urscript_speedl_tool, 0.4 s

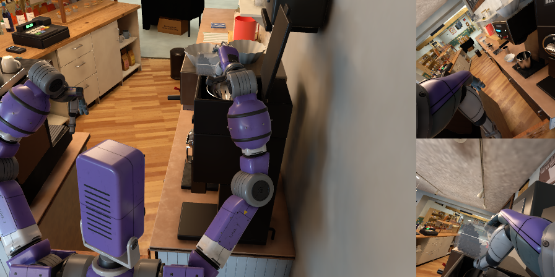R 39 458 1097, -32 60 74, 7 -76 65, 70, tips 15 6 125, 21 91 125, 4 91 125, -12 90 121. L -389 613 980, 0 100 0, -5 0 -100, 96, tips 15 12 123, 21 -106 124, 4 -106 125, -13 -107 122. Camera 1201, 2 56 83, 100 -4 0

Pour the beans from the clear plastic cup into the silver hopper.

speedl(in_tool([-0.031, 0.000, -0.012, -0.12, 0.34, 0.38]), a=5) # right
rq_move(107) # right
set_thumb([0.000, 0.000, 0.000]) # right
set_index([0.000, 0.000, 0.000]) # right
set_middle([0.000, 0.000, 0.000]) # right
set_ring([0.000, 0.000, 0.000]) # right
speedl(in_tool([0.000, 0.000, 0.000, 0.00, 0.00, 0.00]), a=5) # left
rq_move(0) # left
set_thumb([0.000, 0.000, 0.000]) # left
set_index([0.000, 0.000, 0.000]) # left
set_middle([0.000, 0.000, 0.000]) # left
set_ring([0.000, 0.000, 0.000]) # left
